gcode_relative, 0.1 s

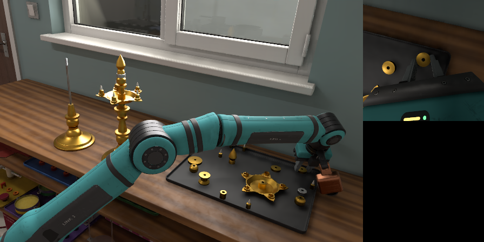R 512 -928 23, 40 3 -92, 9 -100 0, 33. Base. Camera -474 -572 622, 90 9 -42, 13 -99 6

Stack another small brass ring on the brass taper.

G91 G1 X-0.2 Y7.1 Z13.7 A0.0 B0.0 C0.0 S0.5
